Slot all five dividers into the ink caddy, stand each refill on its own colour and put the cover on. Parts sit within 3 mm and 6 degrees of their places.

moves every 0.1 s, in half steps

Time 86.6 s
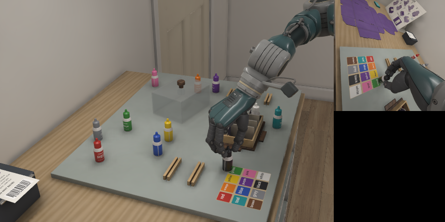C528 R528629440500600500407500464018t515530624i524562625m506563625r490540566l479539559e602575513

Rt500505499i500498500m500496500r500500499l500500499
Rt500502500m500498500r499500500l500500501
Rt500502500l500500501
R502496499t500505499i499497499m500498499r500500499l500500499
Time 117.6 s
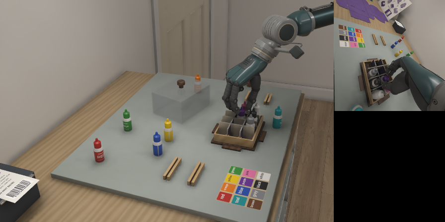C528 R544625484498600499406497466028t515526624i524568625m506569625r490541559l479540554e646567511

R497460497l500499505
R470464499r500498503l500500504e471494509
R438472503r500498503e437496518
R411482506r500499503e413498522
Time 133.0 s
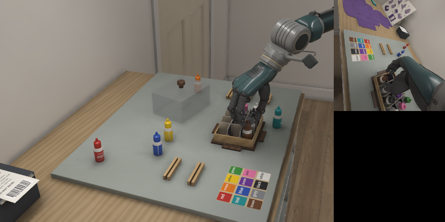C528 R545623465497600500406497465032t514524624i524571626m506571625r490542562l478540557e641569513

R471456495r500500502l500500502
R443460493r500500502
R415470490501500497500l500500501
R397480487r500499501e385514508
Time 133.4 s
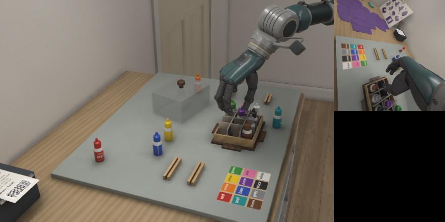C528 R534615464498600501406498465033t514523624i524571626m506571625r490542564l478539559e628571515

R388486486499498498500r500499501e382512500
R389490488r500499501e387510490
R391496487r500499501e394510484
R391500487502500499500r500499501e396508477
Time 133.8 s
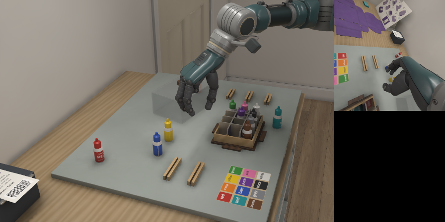C528 R510613462499600500407499464033t514523624i524571626m506571625r490541565l478539560e603573513

R393512486e400508471
R397524487
R424542491
R454552494
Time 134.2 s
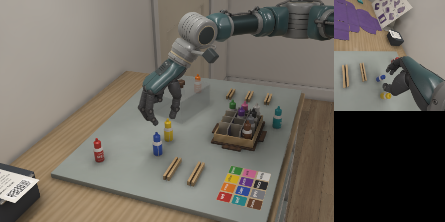C528 R489618460501600500407501464033t514523624i524571626m506571625r490540566l478539560e584576507

R480538498
hold
R501500497500500500500
hold
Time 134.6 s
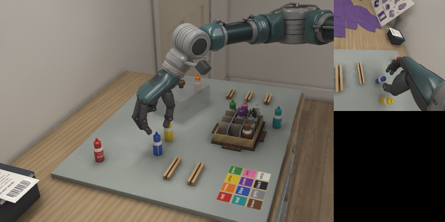C528 R486623460500600500407500464033t514523624i524571626m506571625r490540566l478539560e582578505

hold
R501516497t501503500i500496500m500497500
R503532497t501509500i500491500m500491500
R503532497t501504500i500496500m500497500
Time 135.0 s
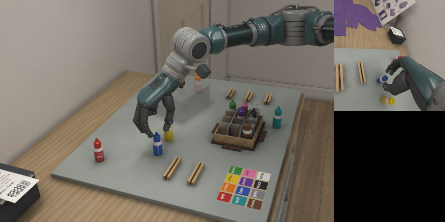C528 R487627460501600500407501464027t515526624i524567626m506568626r490540566l478539560e582580505

R501520497501500502500t500506499i499497499m500497499r500500499l501500499
Rt500501500i500497500m500497500r500500501l501500500
R501502496t500503500i500495500m500495500
Rt500503500r500500501
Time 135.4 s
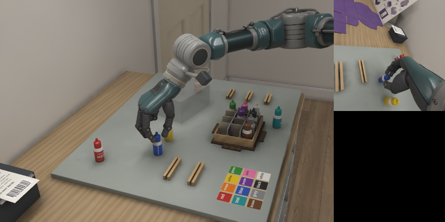C528 R487629460500600500407500464017t515530624i524562626m506563625r490540566l479539560e583581505

Rt500504500i500497500m500496500
Rt500503499i499498499m500498499r500500499
R504496499t500506499i499496499m500497499r500500497l500500498
R520478504t500506498l500500497
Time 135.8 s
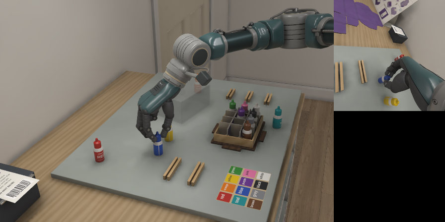C528 R487629460500600500407500464012t515533624i523559625m506560625r490540565l479539559e583581505

R539460509m500497499r500500497
R567452518t501506498i500496499m500496499r500500497l501500497
R590454523t500504499i500497499m500497499r500500497e580470533
R602458528l500501498
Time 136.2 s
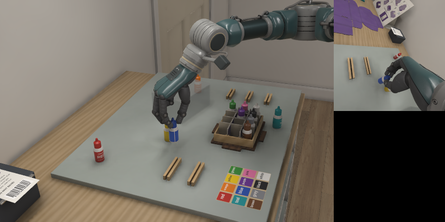C528 R499620464499600501407500464011t515533624i524559625m506560625r490540562l479539556e595576511

R604464527t500505499r500501498
R604470527t501506498i499497499l500501498
R604472527t501507498r500501498
R606478529502500499500l500501498
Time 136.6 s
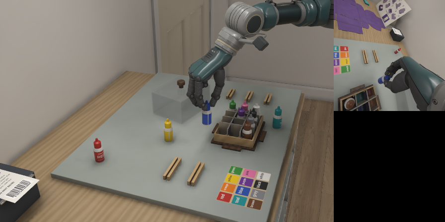C528 R521613470499600501407499464011t515533624i524559625m506560625r491541559l479540554e617572515

R604488527m500497498r499501498
R585508523
R560524516
R532522507t500505499m500497499r500501500
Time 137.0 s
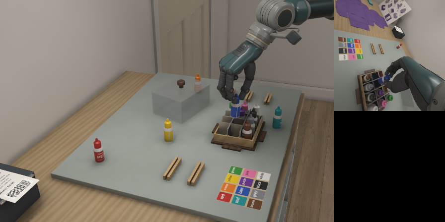C528 R539614475499600501407499464011t515533624i524559625m506560625r490541558l478541552e638568513

R511508501
hold
Rt501506499
R501500497499500498500
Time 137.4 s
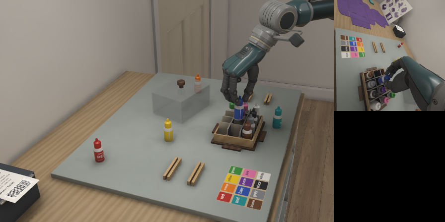C528 R541616476499600501407500464011t515533624i524559625m506560625r490542558l478541552e639568513

R499504498497500497500
R497510499495500497500
R499518496
R501524496
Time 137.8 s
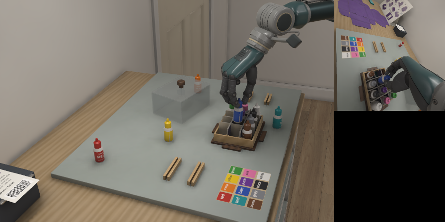C528 R540618476501600499407501464011t515533624i524559625m506560625r490542558l478541552e639569513

R501530497
R501536497
R501534497
R501528497
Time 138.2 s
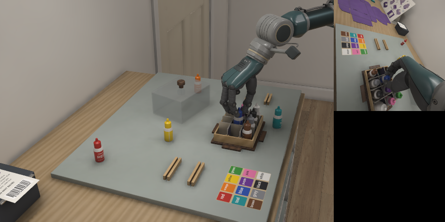C528 R540625476501600499407501464011t515533624i524559625m506560625r490542558l478541552e639570513

R499518498
R501512497
R501506497
hold
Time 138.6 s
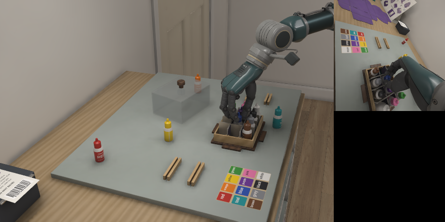C528 R540628476501600499407500464011t515533624i524559625m506560625r490542558l478541552e638571513

Rt500506498
Rt501507498
Rt500505499i500498500m500498500
Rt500501500i500499500m500499500
R501500497500502500500t500499500i500501500m500501500
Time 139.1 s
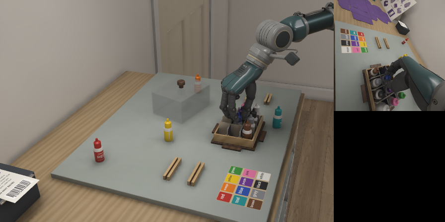C528 R540628476501600499407500464012t515533624i524559626m506560625r490542558l478541552e638571513

Rt500498500
Rt500498500i500502500m500502500
Rt500497500i500503500m500503500
R501496497t500495500i500506500m500506500r500500501l500500501
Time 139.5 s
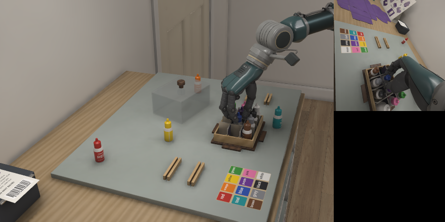C528 R540628476501600499406501465018t515530624i524562625m506563625r490542558l478541552e639571513

R501484496t500492500i500509500m500508500r500498503l500500503
R499472496r500497504
R499462498i500505500m500504500r500497504l501498505
R497456497r500499503l501498503
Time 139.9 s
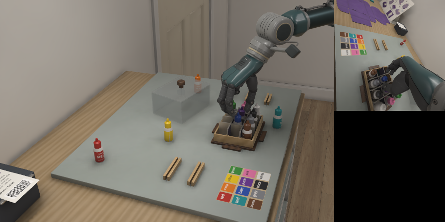C528 R540622476501600499406501465032t515523624i524570625m506570625r490539562l479540557e639570513

R478450497r500500502l501499503
R453450496l500500502e451498510
R422464498r500501501e420504511
R400482497502500499500r500501501e400510509
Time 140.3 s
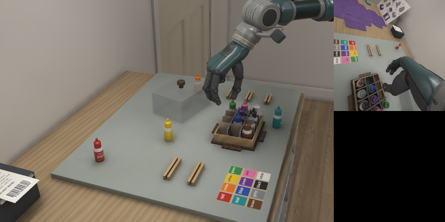C528 R528614476501600498406501465033t515523624i524571625m506571625r490539564l479539559e629570515

R389498496r500501501
R387504497503498501500r500501502
R392514497
R396524498r500500501
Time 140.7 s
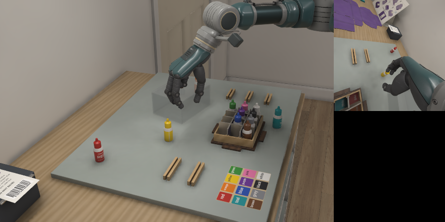C528 R504616476502600500407501464033t515523624i524571625m506571625r490540566l479539559e605573514

R419540497501500504500
R446548496
R477534499
hold
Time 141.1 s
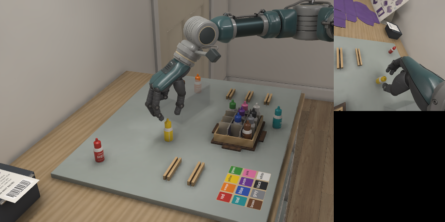C528 R494623476500600500407500464033t515523624i524571625m506571625r490540566l479539559e594578510

R501500497
hold
R499502498t500503500i500497500m500497500
R499516498t500509500i500491500m500492500e500500500
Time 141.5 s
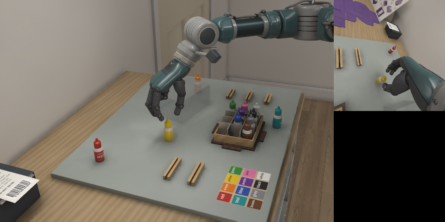C528 R494624476500600500407500464030t515524624i524569626m506569625r490540566l479539559e594578510

R501530496t500504500i500496500m500497500
R501530497t500506499i499497499m500498499r500500498l500500499
R501520497t500501500i500497500m500498500r499500500l500499500
R501508497t500504500i500495500m500496500r500500501
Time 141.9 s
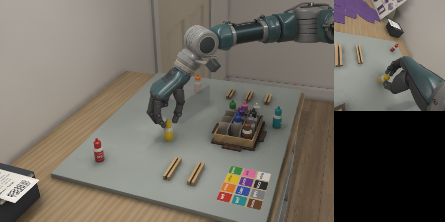C528 R494629476500600500407500464019t515530624i524564625m506565625r490540565l478539559e594579510

Ri500496500r500500501
Rt500504500i500497500m500495500l501500500
Rt500503499m500499499r500500499
Rt500506498i499496499m500497499r500500497l501501498
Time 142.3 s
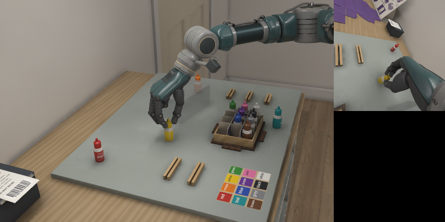C528 R494629476500600500407500464013t515533624i524560626m506561625r490540566l479539559e594579510

R504496499m500498499l501500497
R518476503t500506499i499496499r500500497
R536456507i500496499m500497499r500500497l500500497
R563446513r500500497
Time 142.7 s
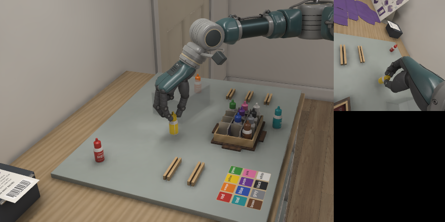C528 R499623477500600500407500464012t515534624i524559625m506561625r490540562l479539556e598577511

R586448520t501506498r500500497l500500498
R600454524m500497499r500500497l500501498
R602458524
R604466523
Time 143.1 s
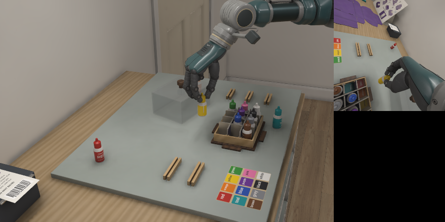C528 R520614483499600500407499464011t515534624i524559625m506561625r490540559l479540553e617572515

R602478524i499496499r500501499l500501499
R585502521
R561524514
R531522505r499501499
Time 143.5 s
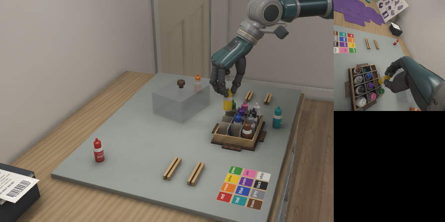C528 R536615487500600500407500464011t515534624i524559625m506561625r490541558l478541552e636569514

R510508499501500497500
hold
hold
R502504499496500501500
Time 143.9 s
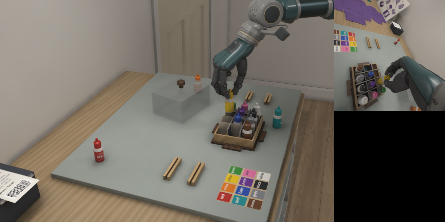C528 R536616487500600500407500464011t515534624i524559626m506561625r490541558l478541552e637569513

R502508499492500502500
R502516499492500502500
R501524497
R501532497
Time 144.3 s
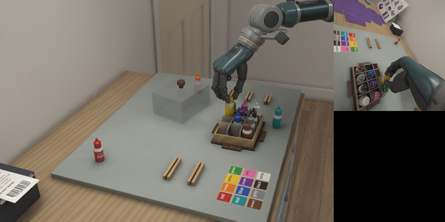C528 R536620487499600496407498464011t515534624i524559626m506561625r490541558l478541552e639569513

R501536497
R501532497
R501528497
R501518497
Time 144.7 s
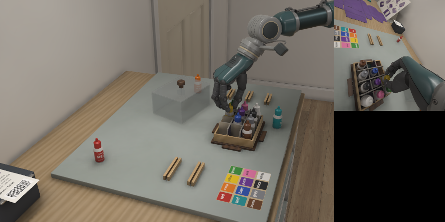C528 R536627487499600496407498464011t515534624i524559626m506561625r490541558l478541552e638571513

R501512497
hold
hold
hold
R499500498500502500500t501503499i500498499m500498499
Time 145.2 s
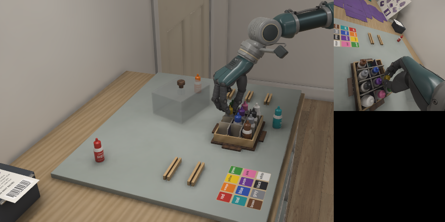C528 R536628487499600496407498464011t515534624i524559625m506561625r490541558l478541552e638571513

Rt500499500i500499500m500499500
R501500497500502500500i500501500m500501500
Rt500499500i500502500m500502500
R501498497t500498500i500503500m500503500
R501496497t500497500i500503500m500504500
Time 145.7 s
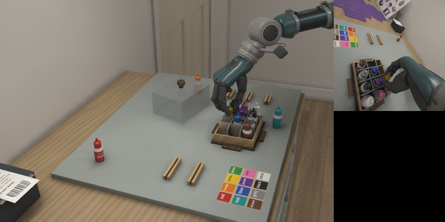C528 R536628487499600496406498465015t515532624i524561625m506562625r490541558l478541552e639571513

R501484496t500492500i500510500m500509500r500500502l500499502
R501472496m500507500r500500504l501498503
R501462497t500494500r500499503l501497503
R505458496r500500502l501498503
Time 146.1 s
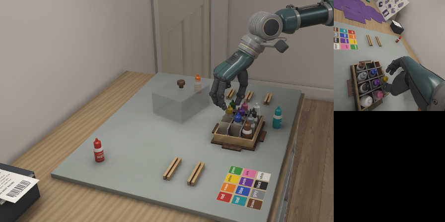C528 R537623487499600496406498465031t515524624i524570625m506570625r490541561l479539555e639570513

R523460494502498499500r500500502l500500502
R546468493502496499500r500500502l500500502
R573486493502490499500r500500502
R594502491504482499500r500500502l501500502
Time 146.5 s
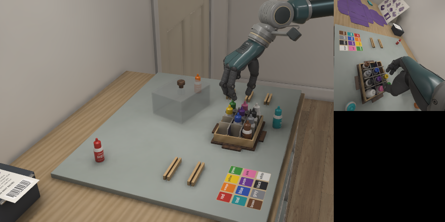C528 R545617486499600497408498462033t515523624i524571625m506570625r490541563l478538558e648566511

R600512491504478499500r500500502
R596516490504480501500r500500502e585472458
R581524491504486499500l500501501
R561526493502492499500
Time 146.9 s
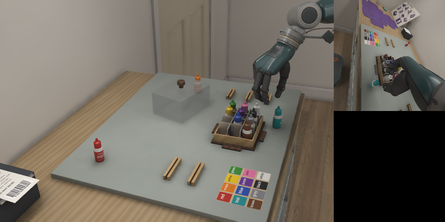C528 R565621485499600500414500450033t515523624i524571625m506570625r490541565l479539559e665560502

R534518495
hold
hold
hold
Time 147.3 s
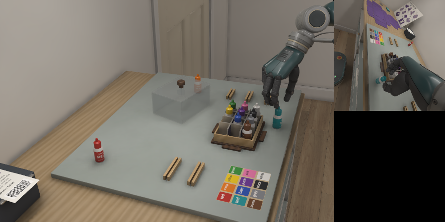C528 R570623484500600500414500448033t515523624i524571625m506570625r490541566l479539560e668558500

hold
hold
R499500498
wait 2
R499498498
hold
R499502498t500502501i500497500m500498501
R499516496t500507501i500491500m500493501
